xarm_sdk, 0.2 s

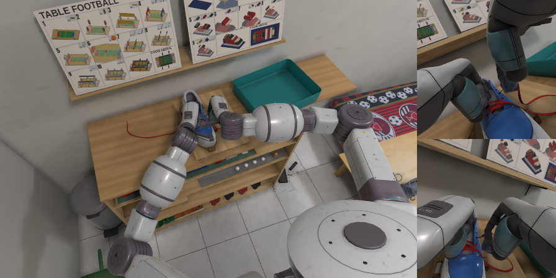R 858 -7 901, 42 15 -90, 85 -41 33, 0, tips 24 49 133, 28 64 135, 9 56 79. L 895 47 877, 48 -31 -82, -81 21 -55, 0, tips 30 -55 100, 26 -60 154, 8 -54 93. Base. Camera 176 271 1826, 51 -20 -84, -37 -93 0
right.set_servo_cartesian([858.5, -7.1, 900.9, 160.0, -17.2, 70.3])
right.set_gripper_position(0)
right.move_thumb(24.3, 49.4, 132.8)
right.move_index(27.9, 64.1, 135.2)
right.move_middle(8.7, 55.9, 78.7)
left.set_servo_cartesian([895.3, 46.7, 876.6, -146.3, -8.6, -110.0])
left.set_gripper_position(0)
left.move_thumb(30.2, -54.7, 99.7)
left.move_index(25.7, -60.1, 153.8)
left.move_middle(8.2, -54.5, 92.8)
base.move(0.0, 0.0, 0.0)

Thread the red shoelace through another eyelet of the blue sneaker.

right.set_servo_cartesian([856.6, -5.0, 894.9, 160.0, -17.2, 70.3])
right.move_thumb(25.4, 58.4, 128.2)
right.move_index(30.0, 54.1, 129.2)
right.move_middle(8.7, 56.0, 78.6)
left.set_servo_cartesian([896.0, 46.2, 876.0, -146.2, -8.6, -110.0])
left.move_thumb(30.5, -55.6, 99.7)
left.move_index(25.4, -60.0, 154.0)
left.move_middle(8.2, -54.5, 92.7)
base.move(0.0, -0.1, 0.0)
